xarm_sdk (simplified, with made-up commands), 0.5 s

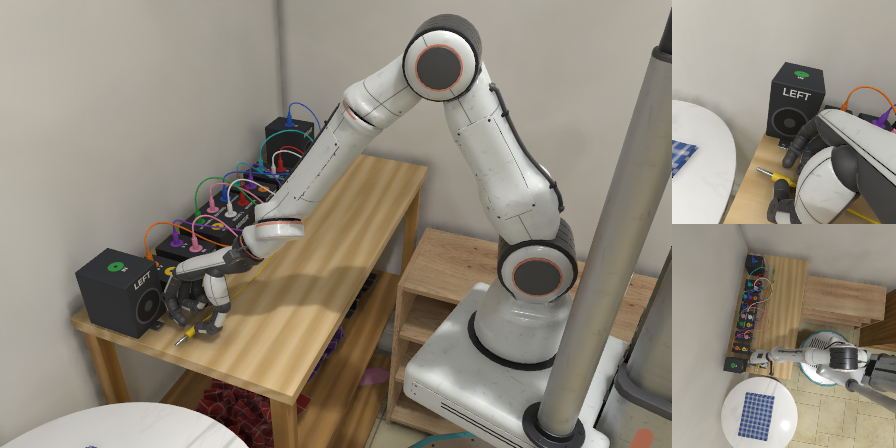R 589 312 851, -5 42 -91, 99 16 2, 8, tips 24 46 155, 25 88 157, 9 62 105, -14 57 94, -30 56 84. Base. Camera -112 773 1620, 50 -67 -55, -80 -60 1
arm.set_servo_cartesian([588.6, 311.5, 851.0, 178.9, -24.8, 99.9])
arm.set_gripper_position(50)
arm.move_thumb(24.3, 45.6, 154.8)
arm.move_index(25.1, 88.0, 156.6)
arm.move_middle(8.7, 61.8, 105.4)
arm.move_ring(-14.1, 57.4, 93.9)
arm.move_little(-30.1, 55.5, 84.5)
base.move(0.0, 0.0, 0.0)

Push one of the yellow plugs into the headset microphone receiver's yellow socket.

arm.set_servo_cartesian([588.9, 310.8, 836.8, 178.6, -24.9, 99.9])
arm.move_thumb(24.3, 45.7, 154.8)
arm.move_index(25.0, 87.5, 156.5)
arm.move_middle(8.6, 62.1, 105.8)
arm.move_ring(-14.1, 57.5, 94.0)
arm.move_little(-30.5, 55.3, 84.7)
